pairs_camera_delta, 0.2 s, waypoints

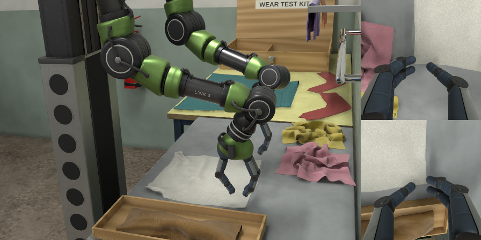R 150 175 1137, 13 94 31, 94 -1 -35, 21, tips 0 -20 146, 12 18 146, -12 18 146. L 229 88 1371, 11 94 32, -95 1 30, 21, tips 0 20 146, 12 -18 147, -12 -18 147. Base. Camera 1405, -5 -94 -34

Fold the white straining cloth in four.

R: position x=+0 y=+9 z=+3 rotation rx=+0.3 ry=-0.4 rz=+0.9 grip=+1 thumb thumb_x=+0 thumb_y=-1 thumb_z=-1 index index_x=+0 index_y=+0 index_z=+0 middle middle_x=+0 middle_y=+1 middle_z=+0 | L: position x=+0 y=+8 z=+4 rotation rx=+0.3 ry=-0.3 rz=+0.7 grip=+1 thumb thumb_x=+0 thumb_y=-1 thumb_z=-1 index index_x=+0 index_y=+0 index_z=+1 middle middle_x=+0 middle_y=+0 middle_z=+1 | base forward=+0 left=+0 turn_left=+0.0
